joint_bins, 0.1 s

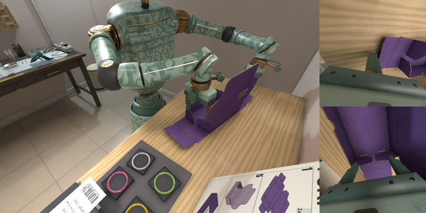R joints 95 23 -82 86 119 -114 11, 557 -93 73, 1 0 -100, 100 -2 1, 89. L joints 78 49 -65 82 121 -101 58, 571 275 29, -1 -33 -94, -3 -94 33, 0. Torso joints 227. Base. Camera 830 -464 475, -64 44 -63, 61 79 -7

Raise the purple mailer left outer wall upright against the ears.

128 128 128 128 128 128 128 206 128 128 128 128 128 128 128 0 128 128 128 128
